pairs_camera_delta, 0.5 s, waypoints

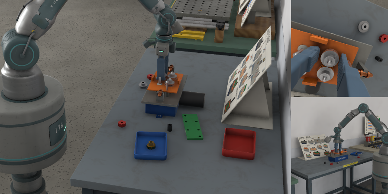R 73 -102 1991, 0 85 53, 21 -52 83, 46. Base. Camera 941, 2 -89 -46

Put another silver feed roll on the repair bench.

position x=-1 y=+2 z=-2 rotation rx=+0.0 ry=+0.1 rz=-0.1 grip=-40 | base forward=+0 left=+0 turn_left=+0.0
